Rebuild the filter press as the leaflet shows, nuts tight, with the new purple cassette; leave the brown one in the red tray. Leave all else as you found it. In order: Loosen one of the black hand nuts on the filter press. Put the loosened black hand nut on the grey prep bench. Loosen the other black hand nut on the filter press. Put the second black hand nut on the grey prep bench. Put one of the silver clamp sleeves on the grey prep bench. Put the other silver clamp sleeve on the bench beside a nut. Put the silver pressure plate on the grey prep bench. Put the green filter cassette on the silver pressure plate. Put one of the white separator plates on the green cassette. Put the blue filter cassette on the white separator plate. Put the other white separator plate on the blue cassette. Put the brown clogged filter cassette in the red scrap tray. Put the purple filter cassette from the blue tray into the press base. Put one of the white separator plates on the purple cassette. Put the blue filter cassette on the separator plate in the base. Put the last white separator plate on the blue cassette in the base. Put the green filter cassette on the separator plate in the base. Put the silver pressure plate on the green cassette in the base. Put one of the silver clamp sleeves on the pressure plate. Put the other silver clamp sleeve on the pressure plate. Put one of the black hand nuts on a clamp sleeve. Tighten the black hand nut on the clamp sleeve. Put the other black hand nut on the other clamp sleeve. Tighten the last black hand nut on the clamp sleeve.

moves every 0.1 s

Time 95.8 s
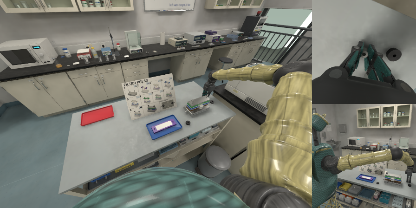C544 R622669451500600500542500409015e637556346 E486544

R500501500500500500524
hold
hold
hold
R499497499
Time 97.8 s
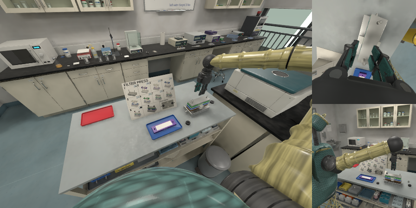C544 R584628417501600501541501409039e649533323 E486544

R461499465e498492497
R469505471e497495500
R478508480e498498502
R488506489
hold
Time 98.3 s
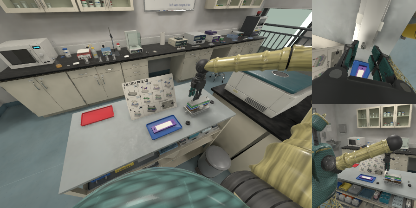C544 R572630406501600500542500409039e648530322 E486544

hold
hold
R499507500
R498516501
R499523501
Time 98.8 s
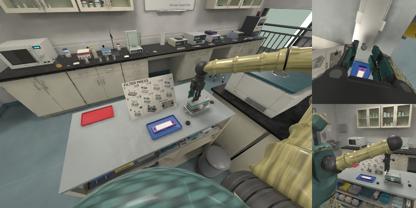C544 R572635406500600500541500409039e647531324 E486544

R499526500
R499522499e498508507
R499516499e500509505
R500508500e501503501
Re500502501
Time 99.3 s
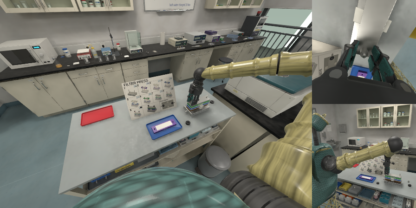C544 R572643406500600500541500409039e646534327 E486544

hold
R499499499
R499500499500500500461
hold
hold
